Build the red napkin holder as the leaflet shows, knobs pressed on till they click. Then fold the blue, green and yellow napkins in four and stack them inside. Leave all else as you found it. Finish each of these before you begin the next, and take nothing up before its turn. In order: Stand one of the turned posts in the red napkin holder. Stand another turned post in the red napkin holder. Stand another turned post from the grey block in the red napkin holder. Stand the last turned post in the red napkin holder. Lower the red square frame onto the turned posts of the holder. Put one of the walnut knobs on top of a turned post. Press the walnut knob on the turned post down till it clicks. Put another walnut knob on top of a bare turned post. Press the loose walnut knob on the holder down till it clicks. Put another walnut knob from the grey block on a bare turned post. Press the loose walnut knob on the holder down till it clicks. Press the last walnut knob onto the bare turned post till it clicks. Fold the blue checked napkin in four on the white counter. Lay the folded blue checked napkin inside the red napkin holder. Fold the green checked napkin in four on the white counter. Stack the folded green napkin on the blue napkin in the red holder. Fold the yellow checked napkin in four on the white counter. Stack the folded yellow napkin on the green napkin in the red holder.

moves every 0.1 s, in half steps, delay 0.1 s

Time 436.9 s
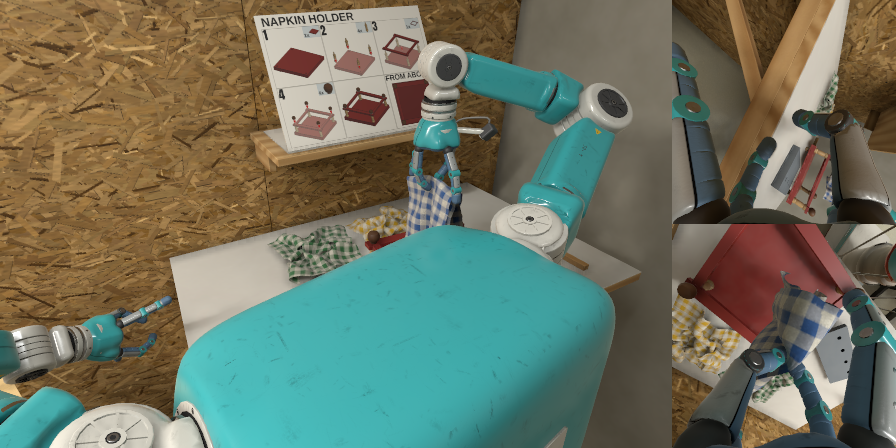C529 R545578436500600500407499463000t500498623i571500623m500511623r429500623e613551433 L400638408544548576443449565026t500520623i594500610m500480623r408500612e378565313

R576498524
R572500523
R567502521501502499500
R562502522501502496500
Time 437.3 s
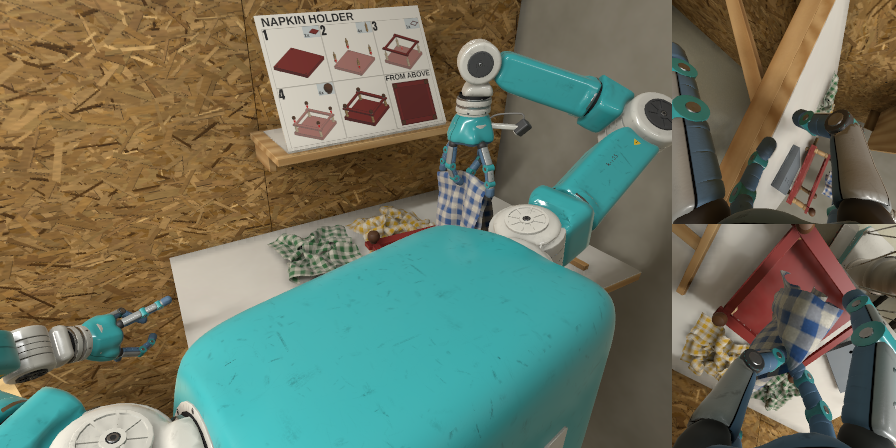C529 R563579442500600500407500463000t500498623i571500623m500511623r429500623e627553417 L400638408544548576443449565026t500520623i594500610m500480623r408500612e378565313

R556504522503500494500
R550506519503500494500
R547508516504500493500e515508475
R540510515504500493500
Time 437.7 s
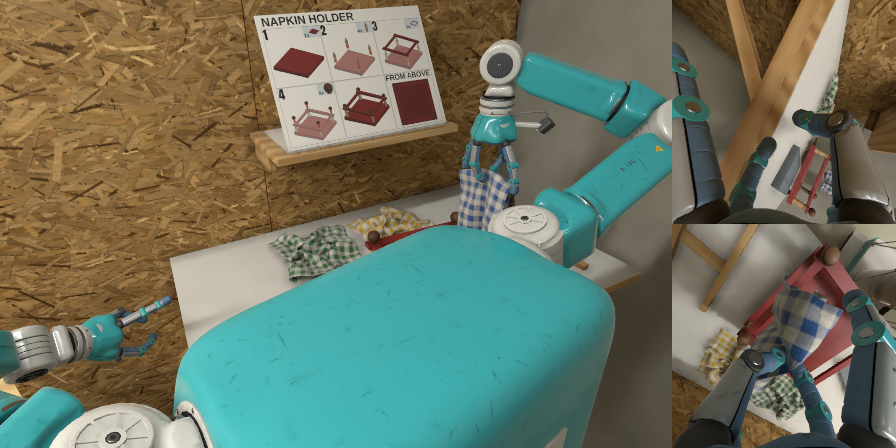C529 R574580446503600501407503464000t500498623i571500623m500511623r429500623e631553411 L400638408544548576443449565026t500520623i594500610m500480623r408500612e378565313

R533512514504500493500
R526518510504500493500
R520524505504500493500
R511528502503500494500
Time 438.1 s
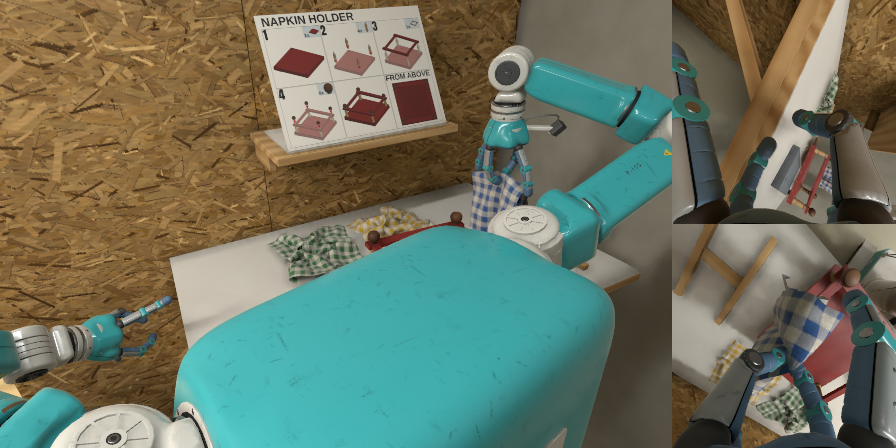C529 R583585449509599504407510464000t500498623i571500623m500510623r429500623e633554406 L400638408544548576443449565026t500520623i594500610m500480623r408500612e378565313

R504530501504500496500
R503532500504500496500
R503530497503500494500
R501526499
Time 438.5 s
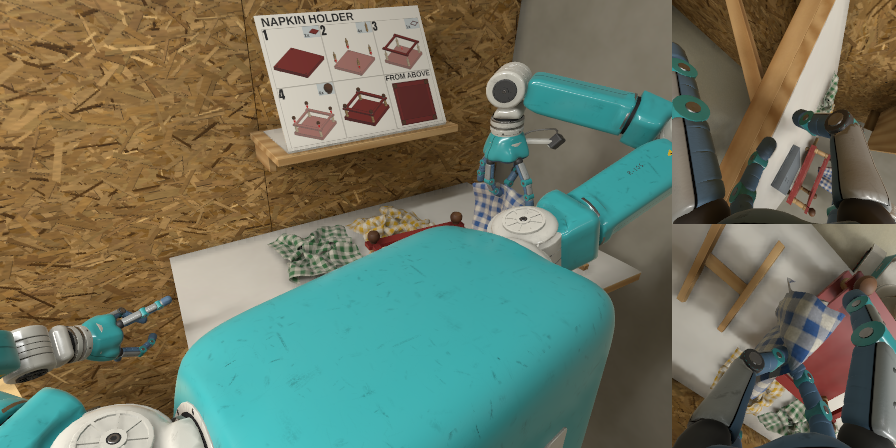C529 R584592450513599506408515464000t500498623i571500623m500510623r429500623e634554404 L400638408544548576443449565026t500520623i594500610m500480623r408500612e378565313

R500520500503500497500
R501514499
R501506499
hold
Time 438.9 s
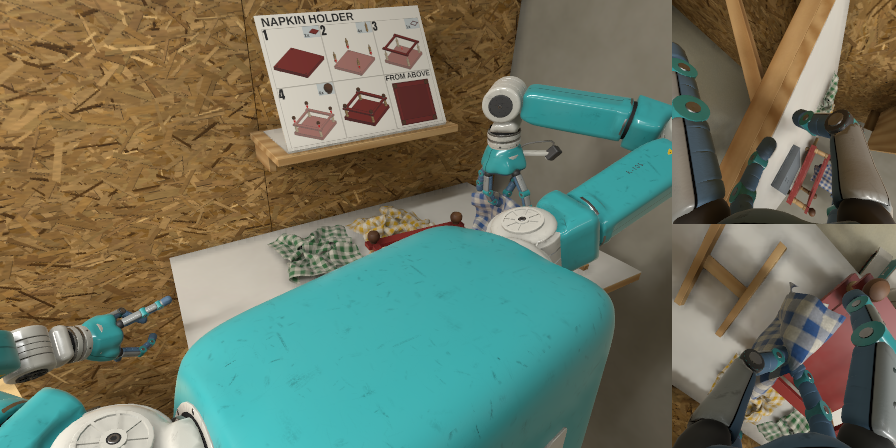C529 R584596450515599508408517464000t500498623i571500623m500510623r429500623e634554403 L400638408544548576443449565026t500520623i594500610m500480623r408500612e378565313

hold
hold
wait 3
R503498500
R507500501
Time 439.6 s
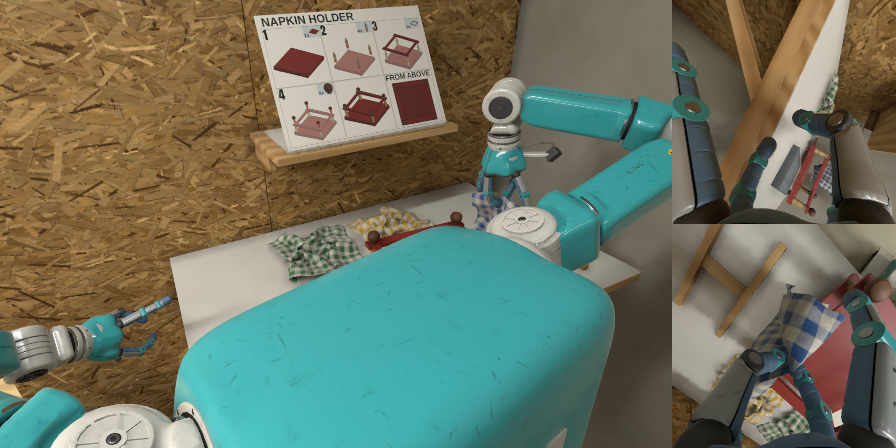C529 R584596450515599508408517464000t500498623i571500623m500510623r429500623e634554403 L400638408544548576443449565026t500520623i594500610m500480623r408500612e378565313

R513500504
R516498506
R520500508
R520500508
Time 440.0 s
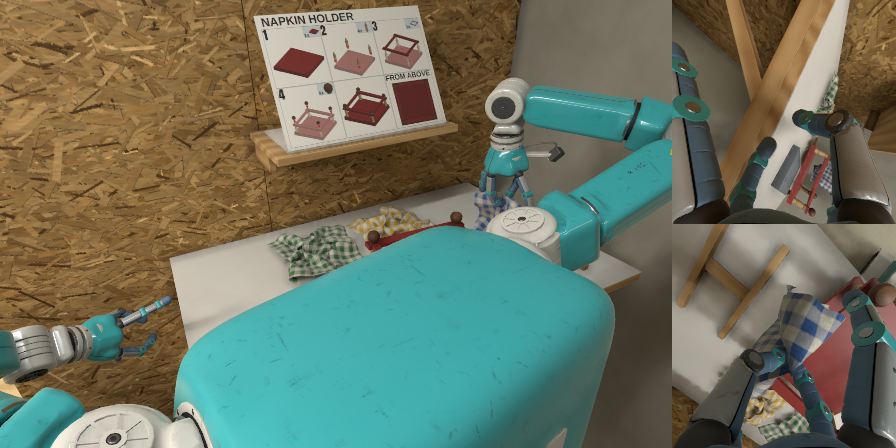C529 R587597451515599508408517464000t500498623i571500623m500510623r429500623e635554401 L400638408544548576443449565026t500520623i594500610m500480623r408500612e378565313

R519502506
R514506505
R507510501
R501512499
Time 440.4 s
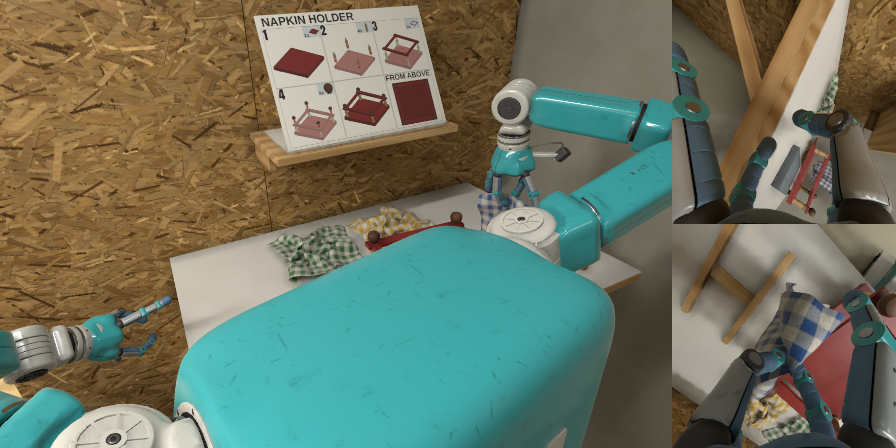C529 R590598452515599508408517464000t500498623i571500623m500510623r429500623e635553400 L400638408544548576443449565026t500520623i594500610m500480623r408500612e378565313

R499510499
R499506499
hold
hold
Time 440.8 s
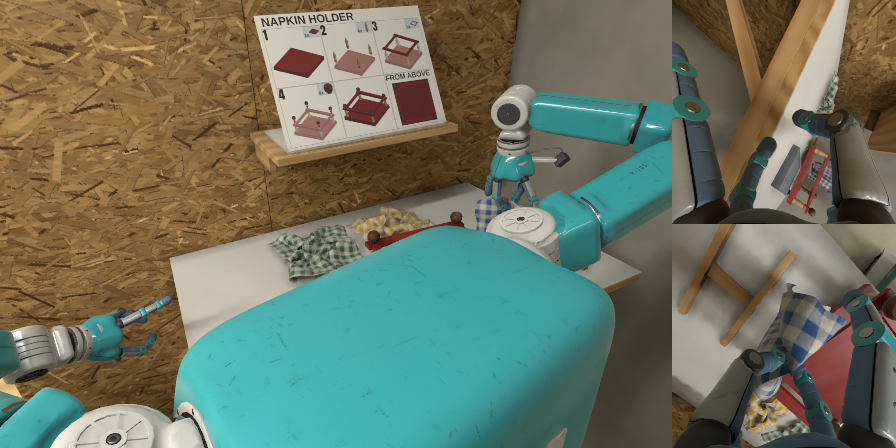C529 R590600452515599508408517464000t500498623i571500623m500510623r429500623e635553399 L400638408544548576443449565026t500520623i594500610m500480623r408500612e378565313

R501498499
hold
hold
hold
